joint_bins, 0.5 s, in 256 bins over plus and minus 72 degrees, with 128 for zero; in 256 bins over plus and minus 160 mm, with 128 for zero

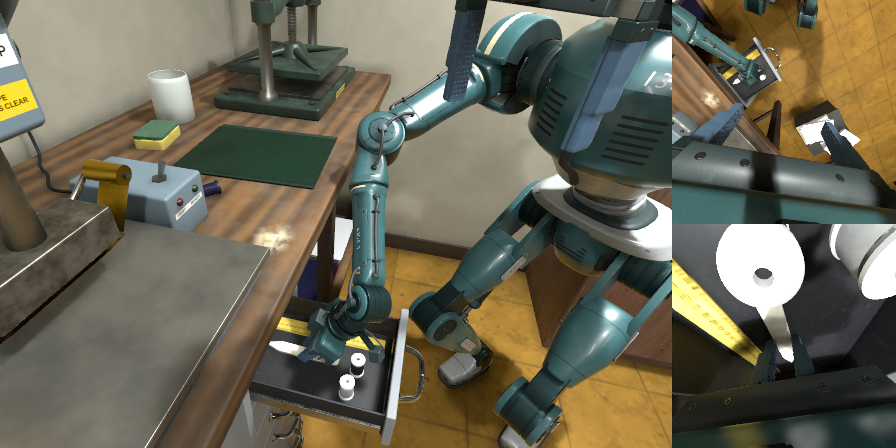R joints 70 7 -123 59 54 -65 124, 548 -140 16, 36 -39 -85, 71 70 -2, 22. L joints 140 14 -119 68 -41 97 -135, 473 85 572, 0 0 -100, 0 100 0, 110. Torso joints 241. Camera 756 271 672, -43 -68 -59, -86 51 4

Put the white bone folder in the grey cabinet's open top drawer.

129 129 128 129 128 128 128 85 128 128 128 128 128 128 128 255 128
